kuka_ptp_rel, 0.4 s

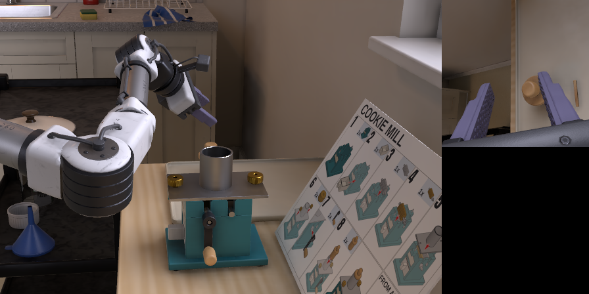R joints 36 78 -80 123 46 -70 -91, 751 271 179, 63 46 -62, 16 -86 -48, 50. Torso joints 580. Base. Camera 593 -932 554, 15 92 -35, 99 -15 2

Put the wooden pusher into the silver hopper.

PTP_REL {A1 -6.27, A2 4.73, A3 -5.78, A4 -4.54, A5 -1.26, A6 -1.08, A7 -8.51}
